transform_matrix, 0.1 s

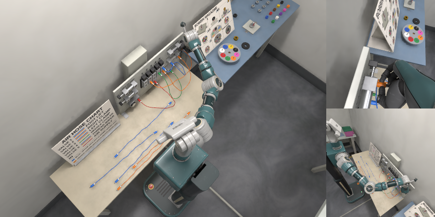R 543 -610 282, 39 40 -83, -20 -85 -49, 0, tips 12 36 105, 18 57 108, 6 45 63, -10 43 56, -22 42 51. Base. Camera -30 269 1702, 23 -31 -92, -73 -68 4
matrix: 0.900 -0.201 0.388 0.543 -0.359 -0.846 0.395 -0.610 0.248 -0.495 -0.833 0.282; gripper: 0.000; thumb: 0.012 0.036 0.105; index: 0.018 0.057 0.108; middle: 0.006 0.045 0.063; ring: -0.010 0.043 0.056; little: -0.022 0.042 0.051
base: 0.000 0.000 0.000

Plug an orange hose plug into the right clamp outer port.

matrix: 0.905 -0.158 0.396 0.545 -0.328 -0.850 0.412 -0.610 0.272 -0.502 -0.821 0.282; thumb: 0.012 0.035 0.105; index: 0.018 0.058 0.108; ring: -0.011 0.043 0.055; little: -0.021 0.042 0.051
